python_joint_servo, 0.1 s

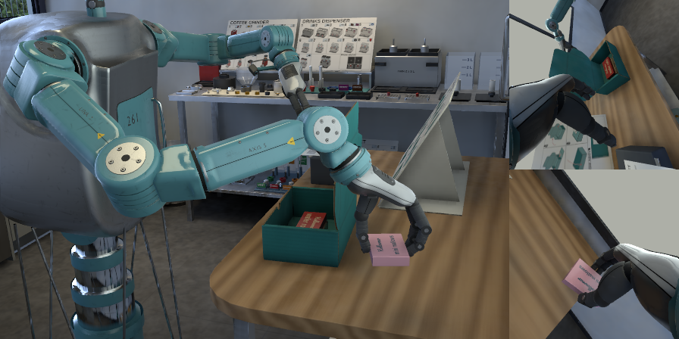R joints 64 36 -45 75 46 -68 19, 654 -290 130, 0 0 -100, 100 10 0, 51, tips 15 12 124, 21 78 125, 4 79 125. L joints 60 73 -49 121 89 -59 -39, 461 264 203, 33 9 -94, -26 97 0, 92, tips 15 7 125, 21 -100 126, 4 -100 126. Torso joints 301. Base. Camera 623 -1156 539, -19 93 -31, 98 19 -5
right.servo_j([1.116, 0.636, -0.781, 1.307, 0.800, -1.188, 0.334])
right.gripper.move(0.051)
right.move_thumb(0.015, 0.012, 0.124)
right.move_index(0.021, 0.078, 0.125)
right.move_middle(0.004, 0.079, 0.125)
left.servo_j([1.051, 1.268, -0.851, 2.114, 1.546, -1.026, -0.673])
left.gripper.move(0.092)
left.move_thumb(0.015, 0.007, 0.125)
left.move_index(0.021, -0.100, 0.126)
left.move_middle(0.004, -0.100, 0.126)
torso.move(0.301)
base.move(0.000, 0.000, 0.000)

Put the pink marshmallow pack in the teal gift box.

right.servo_j([1.138, 0.588, -0.794, 1.269, 0.797, -1.184, 0.310])
right.gripper.move(0.036)
right.move_thumb(0.016, 0.026, 0.123)
right.move_index(0.020, 0.069, 0.124)
right.move_middle(0.004, 0.074, 0.124)
left.servo_j([1.049, 1.271, -0.851, 2.118, 1.547, -1.023, -0.672])
base.move(0.000, 0.000, -0.027)
